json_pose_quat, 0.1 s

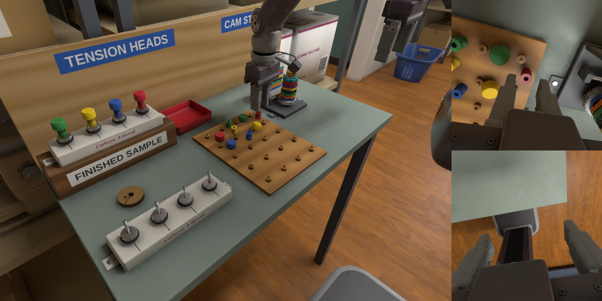R 331 -160 211, 0 0 -100, 0 -100 0, 94. L 551 76 58, 0 0 -100, 7 -100 0, 29. Base. Camera 87 637 454, 58 -53 -62, -67 -74 1
{"right": {"position": [0.331, -0.160, 0.211], "rotation": [0.000, -1.000, 0.000, 0.001], "gripper": 0.094}, "left": {"position": [0.551, 0.076, 0.058], "rotation": [0.002, -0.999, -0.035, 0.002], "gripper": 0.029}, "base": [0.000, 0.000, 0.000]}

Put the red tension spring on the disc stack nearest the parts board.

{"right": {"position": [0.332, -0.160, 0.211]}, "left": {"position": [0.551, 0.076, 0.056], "rotation": [0.003, -0.999, -0.035, 0.003]}}
